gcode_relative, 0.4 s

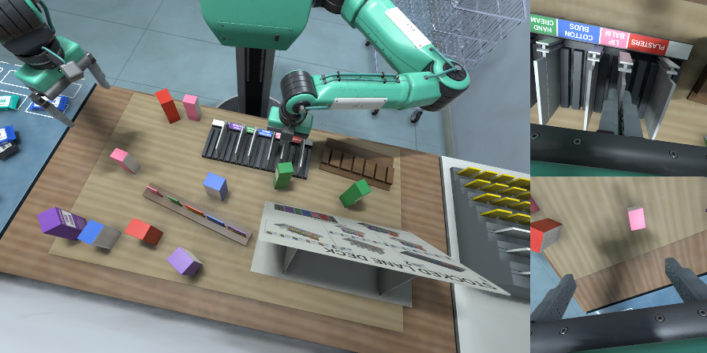R 515 -365 253, -1 0 -100, 92 -38 -1, 110. L 489 108 96, 0 0 -100, 17 99 0, 3. Base. Camera 876 19 728, -39 5 -92, -3 100 7

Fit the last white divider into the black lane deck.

T1 G91 G1 X-0.2 Y0.4 Z0.2
T2 G91 G1 X0.2 Y0.0 Z-3.8 A0.0 B0.0 C0.0 S0.0
